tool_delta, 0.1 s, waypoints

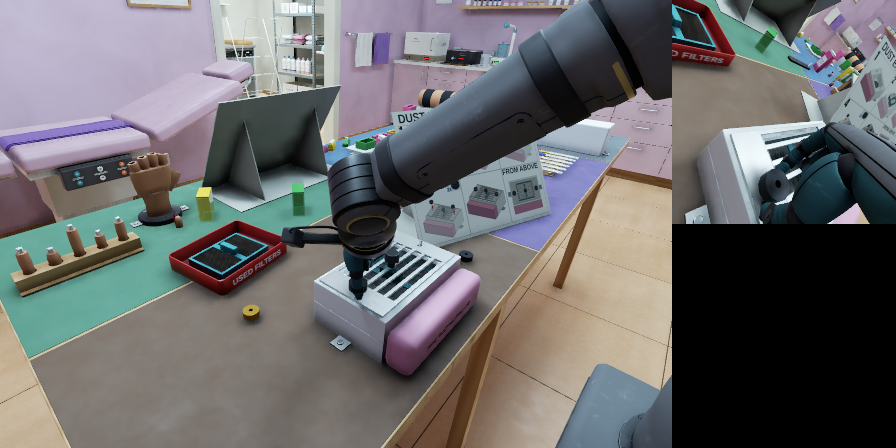R 38 331 436, 0 100 1, 20 -1 98, 18, tips 9 19 103, 14 60 106, 5 38 52. Base. Camera 428, 1 47 88, 100 -2 0

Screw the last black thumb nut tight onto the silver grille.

R489516466502509497502t501498501i500501500m500500504 B500500500
